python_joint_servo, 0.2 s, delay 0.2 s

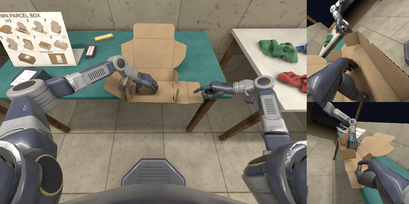R joints 70 46 -64 72 98 -86 -62, 465 -274 822, -6 43 -90, 55 77 33, 0, tips 33 78 95, 28 110 121, 5 40 64, -10 38 59, -22 37 55. L joints 30 72 -94 70 104 -54 -64, 529 41 796, 11 -1 -99, 2 100 -1, 86, tips 15 5 124, 21 -96 125, 4 -96 125, -12 -98 122, -28 -97 106. Torso joints 520. Base. Head 0 58. Camera 99 -1 1367, 53 0 -85, 0 -100 0
right.servo_j([1.226, 0.800, -1.117, 1.261, 1.715, -1.499, -1.083])
right.gripper.move(0.000)
right.move_thumb(0.033, 0.078, 0.095)
right.move_index(0.028, 0.110, 0.121)
right.move_middle(0.005, 0.040, 0.064)
right.move_ring(-0.010, 0.038, 0.059)
right.move_little(-0.022, 0.037, 0.055)
left.servo_j([0.526, 1.250, -1.639, 1.223, 1.820, -0.942, -1.115])
left.gripper.move(0.086)
left.move_thumb(0.015, 0.005, 0.124)
left.move_index(0.021, -0.096, 0.125)
left.move_middle(0.004, -0.096, 0.125)
left.move_ring(-0.012, -0.098, 0.122)
left.move_little(-0.028, -0.097, 0.106)
torso.move(0.520)
base.move(0.000, 0.000, 0.000)
head.move(0.000, 1.011)

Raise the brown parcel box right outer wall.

right.servo_j([1.334, 0.781, -1.135, 1.292, 1.703, -1.498, -0.832])
right.move_index(0.029, 0.110, 0.121)
right.move_ring(-0.010, 0.037, 0.060)
right.move_little(-0.021, 0.037, 0.055)
left.servo_j([0.519, 1.234, -1.650, 1.203, 1.811, -0.936, -1.130])
left.gripper.move(0.083)
left.move_thumb(0.015, 0.002, 0.125)
left.move_little(-0.028, -0.098, 0.106)
head.move(-0.002, 1.010)
